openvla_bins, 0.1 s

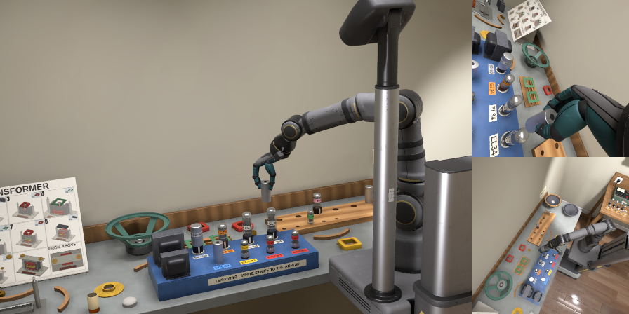R 88 87 1703, 6 96 29, -80 -12 58, 23, tips 13 19 104, 18 54 105, 4 54 106. Base. Camera 793, -5 -96 -28

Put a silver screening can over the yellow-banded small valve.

118 131 112 128 128 128 26 128 128 128 128 128 128 128 128 128 128 128 128
